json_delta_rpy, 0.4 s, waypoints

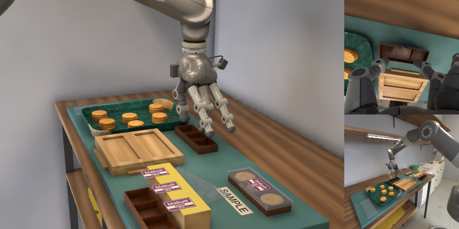R 712 69 81, 0 0 -100, 9 -100 0, 64, tips 0 -45 176, 30 125 156, 0 42 178, -30 125 156. Base. Camera 225 -897 467, 38 86 -33, 91 -40 0

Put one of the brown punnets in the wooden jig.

{"arm": {"position": {"x": 7.2, "y": -8.2, "z": -6.6}, "rotation": {"roll": -0.4, "pitch": -0.5, "yaw": -6.8}, "thumb": {"thumb_x": 0.0, "thumb_y": 0.1, "thumb_z": 0.0}, "index": {"index_x": 0.0, "index_y": -0.1, "index_z": 0.1}, "middle": {"middle_x": 0.0, "middle_y": 0.0, "middle_z": 0.1}, "ring": {"ring_x": 0.0, "ring_y": -0.1, "ring_z": 0.1}}}
